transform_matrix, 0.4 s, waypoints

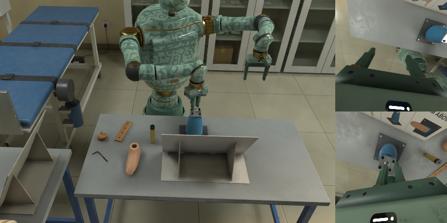R 505 -51 949, 0 1 -100, 14 -99 -1, 18. L 541 261 1063, 1 0 -100, -43 -90 0, 85. Base. Camera 1544 -666 1868, -71 32 -62, 40 92 1
right matrix: 0.990 0.141 0.004 0.505 0.141 -0.990 0.008 -0.051 0.005 -0.008 -1.000 0.949; gripper: 0.018
left matrix: 0.904 -0.427 0.007 0.541 -0.427 -0.904 0.001 0.261 0.006 -0.004 -1.000 1.063; gripper: 0.085
base: 0.000 0.000 0.000

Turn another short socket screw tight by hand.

right matrix: 0.580 0.814 0.004 0.500 0.814 -0.580 0.003 -0.057 0.005 0.001 -1.000 0.941
left matrix: 0.909 -0.417 0.007 0.542 -0.417 -0.909 -0.001 0.261 0.007 -0.002 -1.000 1.062
base: 0.000 -0.001 0.000
